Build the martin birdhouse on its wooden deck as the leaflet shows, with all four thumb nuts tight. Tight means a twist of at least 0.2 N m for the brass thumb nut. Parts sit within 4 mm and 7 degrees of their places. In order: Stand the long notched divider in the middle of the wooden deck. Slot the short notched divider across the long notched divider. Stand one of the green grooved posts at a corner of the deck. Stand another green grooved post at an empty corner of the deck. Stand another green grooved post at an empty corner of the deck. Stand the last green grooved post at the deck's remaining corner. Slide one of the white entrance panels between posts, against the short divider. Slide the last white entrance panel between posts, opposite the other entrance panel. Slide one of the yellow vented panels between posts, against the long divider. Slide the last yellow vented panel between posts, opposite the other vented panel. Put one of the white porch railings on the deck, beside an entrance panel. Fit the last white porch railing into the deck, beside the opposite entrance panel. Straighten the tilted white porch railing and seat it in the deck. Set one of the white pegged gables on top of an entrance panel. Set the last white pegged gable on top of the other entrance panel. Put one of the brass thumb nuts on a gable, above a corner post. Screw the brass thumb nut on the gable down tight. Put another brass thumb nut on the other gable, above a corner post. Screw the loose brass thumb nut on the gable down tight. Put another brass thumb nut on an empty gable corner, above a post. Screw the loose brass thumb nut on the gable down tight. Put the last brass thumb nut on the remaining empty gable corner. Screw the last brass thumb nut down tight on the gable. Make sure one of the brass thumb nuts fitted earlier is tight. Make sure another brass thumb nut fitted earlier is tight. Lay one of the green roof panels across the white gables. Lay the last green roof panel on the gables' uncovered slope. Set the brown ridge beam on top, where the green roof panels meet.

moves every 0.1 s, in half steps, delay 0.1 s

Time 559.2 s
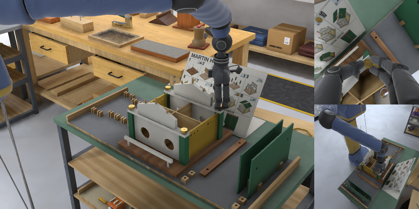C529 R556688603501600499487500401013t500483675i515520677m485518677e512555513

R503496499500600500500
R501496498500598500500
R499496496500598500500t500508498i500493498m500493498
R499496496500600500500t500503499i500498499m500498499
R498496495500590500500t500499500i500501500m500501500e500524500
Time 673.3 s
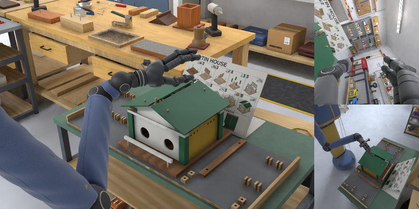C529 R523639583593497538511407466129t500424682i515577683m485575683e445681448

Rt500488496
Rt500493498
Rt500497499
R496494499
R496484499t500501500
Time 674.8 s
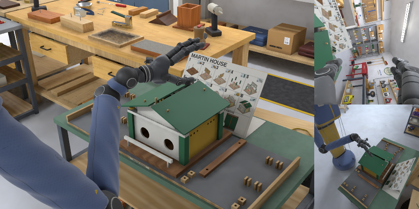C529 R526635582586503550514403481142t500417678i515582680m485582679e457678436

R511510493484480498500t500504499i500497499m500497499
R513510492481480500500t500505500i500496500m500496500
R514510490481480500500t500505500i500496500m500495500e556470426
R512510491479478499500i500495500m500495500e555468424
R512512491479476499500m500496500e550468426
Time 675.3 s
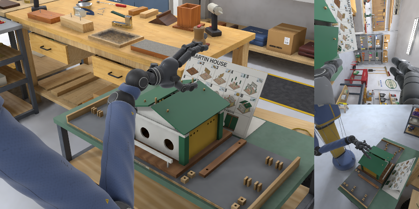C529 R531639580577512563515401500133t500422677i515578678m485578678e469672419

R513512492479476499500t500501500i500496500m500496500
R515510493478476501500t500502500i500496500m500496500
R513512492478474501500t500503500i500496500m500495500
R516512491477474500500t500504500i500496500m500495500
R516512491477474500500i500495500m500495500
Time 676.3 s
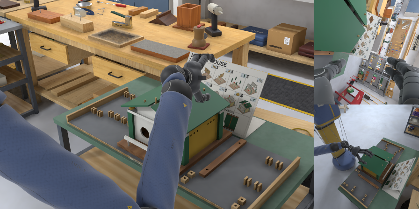C529 R540648576546541578503411545110t500432677i515565678m485564678e489654402

R517512493476476502500t500503500i500495500m500496500
R519512494476476502500t500507500i500495500m500495500
R517512493476474502500t500503500i500495500m500496500
R515512493474474501500t500507500i500495500m500495500
R517512493474476501500t500502500i500495500m500496500
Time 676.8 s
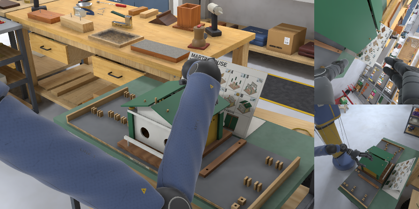C529 R545653574529558576490423563097t500438677i515558678m485558678e499642407

R517512493477478500500t500506500i500495500m500495500
R517512493477478500500t500502500i500496500m500496500
R515510495477478500500t500503500i500497500
R508504496485486501500t500503500m500498500
hold
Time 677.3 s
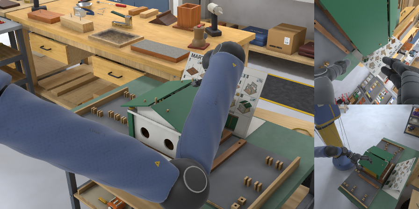C529 R550658572515572567476437573086t500443677i515552678m485552678e506631415

Rt500504500i500496500m500496500
Rt500509500i500492500m500492500
R497498501497498501500t500503500i500497500m500497500
R506504500489490500500t500502500
R514510496481482500500t500500499i500499500m500499500
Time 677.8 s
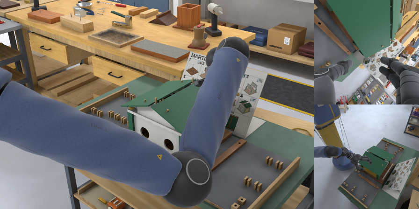C529 R550658572512575565475439575073t500451677i515547678m485547678e507629418

R517512495477478498500t500502500i500499500m500499500e530436540
R515514495477478498500t500504497i500496496m500496496e535422540
R515510493477478500500t500505500i500496499m500496499e531418543
R513510492477478500500t500512499i500491498m500491498e526420552
R515510495477480500500t500504496i500498497m500498497e520424556
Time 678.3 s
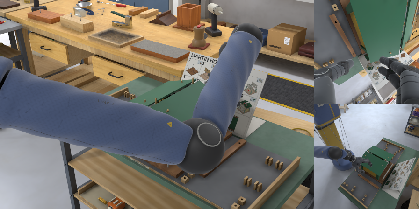C529 R554663570501586551458454578066t500455675i515543676m485543676e515609428

R515510495479480499500t500507498i500495499m500495499e517426559
R512510496479480499500t500496496i500502496m500502496e510430561
R512508496479482499500t500499493i500499493m500499493e506432568
R510510495481484500500e502438571
R510508495481484500500t500502493i500498493m500498493e496438571
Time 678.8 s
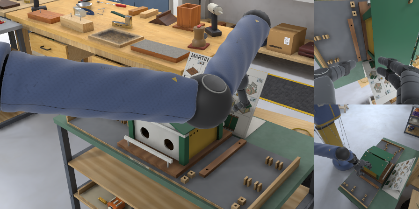C529 R559668568494594533443470576057t500459669i515539670m485539670e518591443

R508508496484484498500t500502496i500497493m500497493e493446572
R507508498485486499500t500504494i500496493m500496493e489452568
R508508496485488499500t500505495i500496495m500496495e483462571
R507506498487488500500t500505496i500496498m500496498e479470571
R503510497488488498500t500501498i500496499m500496499
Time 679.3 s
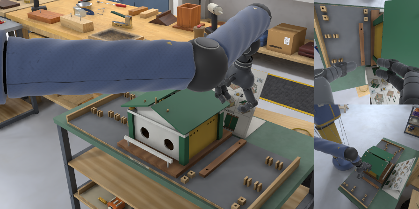C529 R562671567490598518433480571046t500465660i515533660m485533660e516579458

R503514497488490498500t500500499i500495500m500495500e475482572
R501530498490492499500t500501500e473486565
R500546500t500503500e479500552
R496570499496498499500e475516546
R497590497t500503499i500498499m500498499e474526544
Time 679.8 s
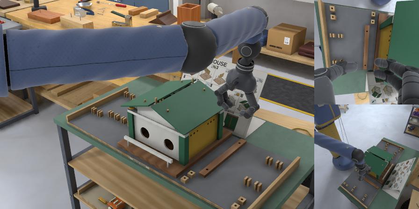C529 R564681566489599510428485567038t500467658i515528660m485528660e512577469

R496600501t500505499i500496499m500496499e469544544
R496600499t500501500i500499500m500499500e462560548
R494600500t500501501i500501501m500501501
R492600497
R490592499e433572574
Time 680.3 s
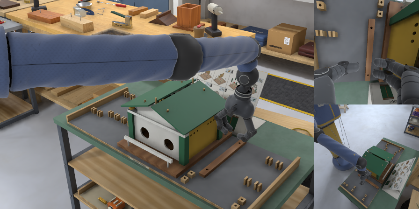C529 R564709567489599509427486567034t500470658i515527660m485527660e502591482

R489576502i500501500m500501500e432560571
R478546513e453536549
R468522518e477518524
R470508513
R478504507
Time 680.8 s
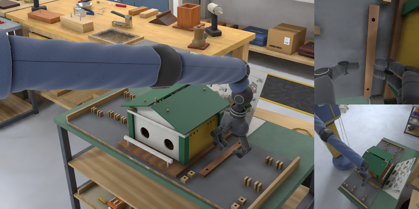C529 R560724571489599509427486567035t500470659i515528660m485528660e495598489

R484500503
R485498501
hold
hold
hold
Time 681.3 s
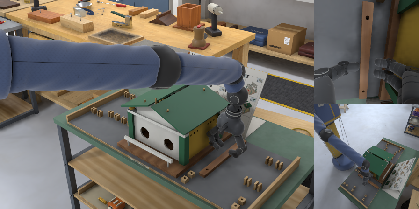C529 R558725572490599509427486567035t500470659i515528660m485528660e494598490

hold
R491502490502500501500
R488512487
R488522487502500501500
R488528492
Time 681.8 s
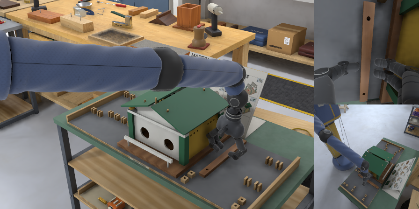C529 R558729571489599510427485567035t500470659i515528660m485528660e495600488

R490526492
R491516495
R492504497
hold
R489500494
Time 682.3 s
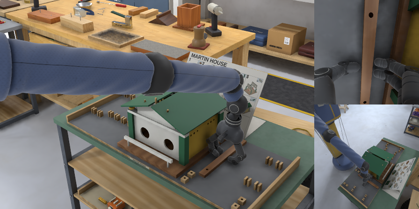C529 R558733571489599511427485567034t500471658i515528660m485528660e489605493

Rt500503501i500496500m500496500
Rt500504501i500495500m500495500
Ri500495500m500495500
Rt500503501i500495500m500495500
Rt500502501i500495500m500495500
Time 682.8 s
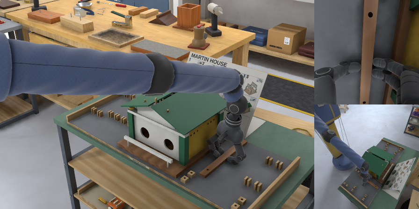C529 R558733571490599510427485567026t500474658i515523660m485523660e490605493

Rt500498501i500499500m500499500
Rt500501500i500498499m500498499
Rt500504498i500497497m500497497
Rt500506497i500495497m500495497
Rt500505498
Rt500507498i500494498m500495498
hold
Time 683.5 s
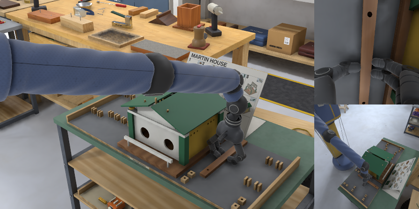C529 R558733571489599510427485567024t500475657i515521659m485521659e490605493

Rm500495499
R489496496
R489490494e504498495
R489480494e519486483
R492472493e522482480
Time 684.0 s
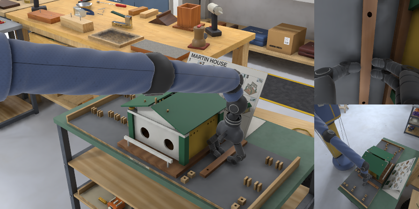C529 R558732571489599510427485567023t500475658i515521660m485521660e493602489

R491470495e517482487
R491472495e506488496
R493474495
R493484495
R491492497
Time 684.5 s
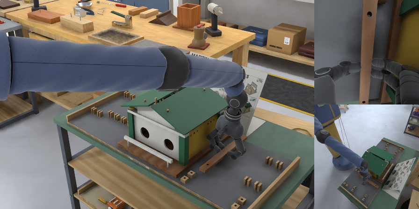C529 R557726571490599511427485567023t500475658i515521660m485521660e499596483

R493494495
hold
R495496496
hold
R495496496
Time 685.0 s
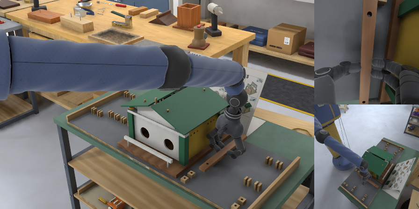C529 R557726571489599511427485567023t500475658i515521660m485521660e500596483

R502492488
R511484481
R519462475
R518440473
R508416484
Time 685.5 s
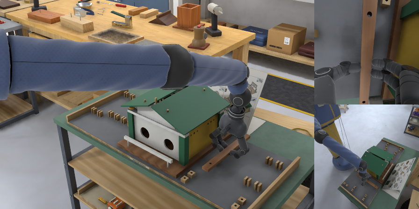C529 R561720567490599511427485567023t500475658i515521660m485521660e505591477

R492402497
R485394505
R485394505
R487394506
R487394506e505442504
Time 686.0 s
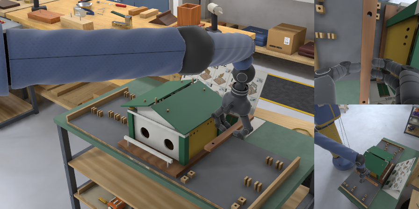C529 R560691567490599511427485567023t500475658i515521660m485521660e513573466

R487394506
R484398509
R461416526i500495499m500494498
R438436544498500499500e486456533
R423458555e482462545
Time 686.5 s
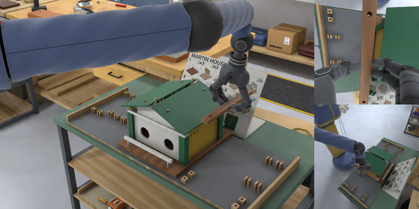C529 R554669571490599511427485567023t500475658i515521660m485521660e515558465

R417470560e482480545
R413484560500500500500
R415486561501500498500
R415488559
R413490558
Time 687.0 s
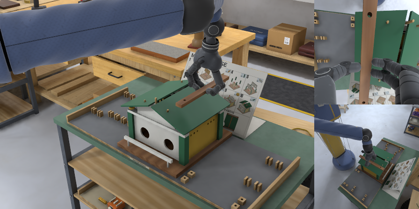C529 R532663587492599510427487567023t500475658i515521660m485521660e510555475

R413492560498500499500
R417494560e465502564
R433502546
R453508532501500498500
R473512516
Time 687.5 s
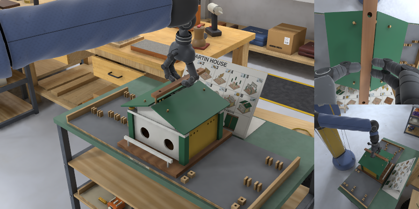C529 R512663602492599509427488568023t500475658i515521660m485521660e503555487

R488512504
R494508500
R496504501
hold
hold
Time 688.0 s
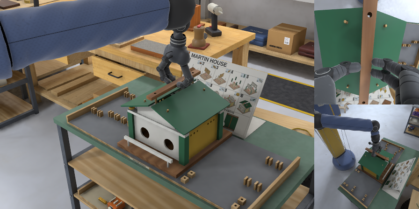C529 R510666603493599510427488567023t500475658i515521660m485521660e502557488

hold
hold
hold
hold
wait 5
R496500501
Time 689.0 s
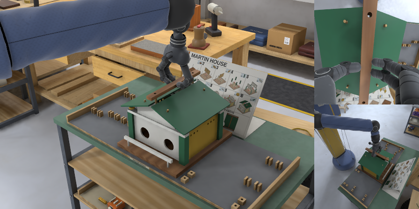C529 R510666604493599510427488567023t500475658i515521660m485521660e502557488

R497504501497500501500
R497504501
R497504501498498499500
R501502498
R501500498498500499500
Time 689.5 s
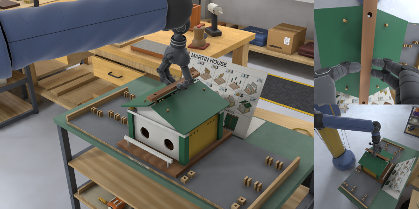C529 R510668604492599508427489567023t500475658i515521660m485521660e501558490

R498498499
R495498502
R495498502
R493498502
R492498499
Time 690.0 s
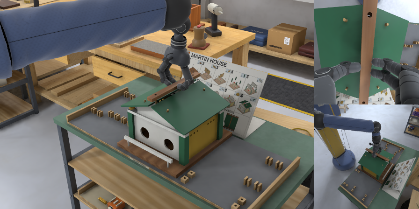C529 R510668604492599508427489567023t500475658i515521660m485521660e500558491

R495498496
hold
R498498495
R499500497
R498500499
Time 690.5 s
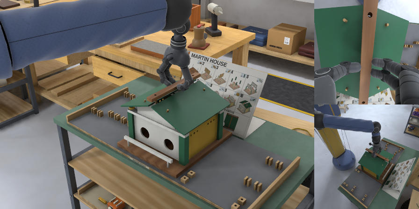C529 R510669604492599508427489567023t500475658i515521660m485521660e500558491

R496500501
R496500501
hold
hold
hold
R496504499
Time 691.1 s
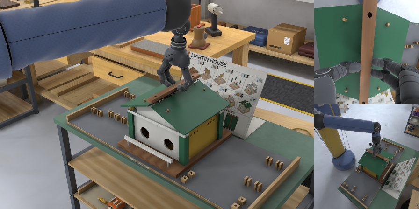C529 R510669604492599508427489567023t500475658i515521660m485521660e500559491

R496510499
R496514501
R496514501
R496510499
hold
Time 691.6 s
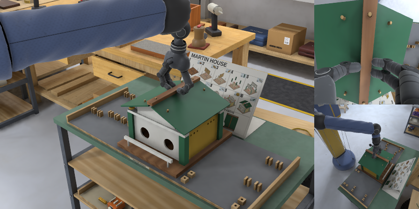C529 R510673604492599507427489567023t500475658i515521660m485521660e500561492

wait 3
Rt500505497i500496498m500496498
Rt500502499i500499499m500499499
Rt500499500i500501500m500501500
Rt500498500i500502500m500502500
Rt500496500i500503500m500503500
Ri500503500m500503500
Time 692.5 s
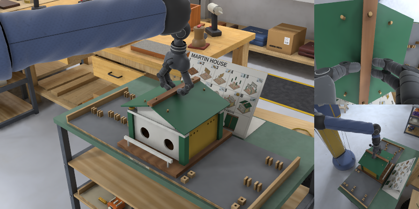C529 R510673604492599508427489567026t500473658i515523660m485523660e500561491

hold
Rt500500501i500503500m500503500
Rt500499501i500504500m500504500
Rt500498501i500504500m500504500
Rt500498500m500503500
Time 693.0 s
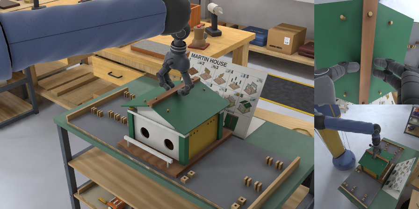C529 R510673604492599508427489567035t500470659i515528660m485528660e500561491

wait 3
Rt500499500i500501500m500501500
R496492501
R496484501
R496466499
R493448495t500497500i500503499m500503499e499462502
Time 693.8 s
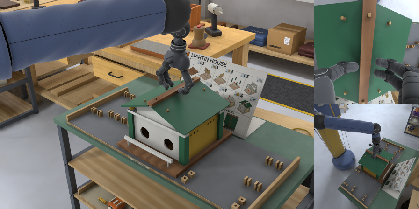C529 R510670604492599508427489567039t500468658i515530661m485530660e500559491

R486434486e505446491
R478428477t500497500i500503500m500503500e509434480
R469428468t500496503i500504503m500504503e511438474
R462428463t500497501i500503502m500503502e513448469
R462430463t500495507i500506507m500506507e509440469
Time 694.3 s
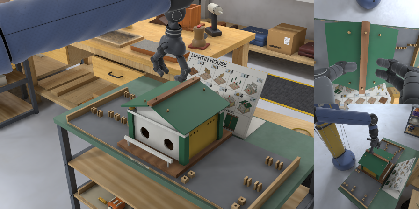C529 R503650596493599508427489567049t500463660i515535662m485535662e505542482

R465436466t500497504e505442474
R473452475t500495507i500505506m500505506e504468482
R480470484i500502503m500502503e501484492
R490486492e500500500
Re499504504
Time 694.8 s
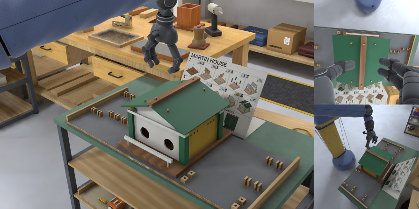C529 R498641591493599508427489567060t500458668i515541669m485541669e506532477

hold
hold
hold
hold
hold
